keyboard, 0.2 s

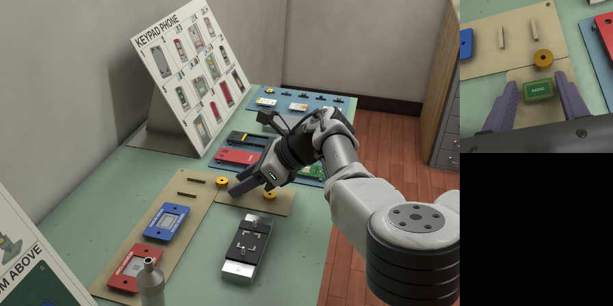R 22 537 747, -70 68 22, 31 1 95, 45. Base. Camera 563, 0 53 85, 100 -1 0

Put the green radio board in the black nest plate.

> f1 x23
